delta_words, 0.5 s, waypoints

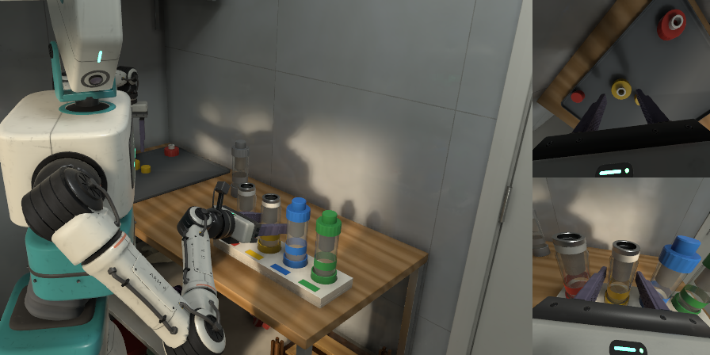R 41 601 1148, 69 31 66, 69 0 -72, 68. L -463 616 1719, 0 100 -1, 99 1 15, 70. Camera 1547, 1 38 92, 100 -4 0

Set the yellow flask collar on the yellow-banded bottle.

R left 1 near 1 L down 55 tipaway 0
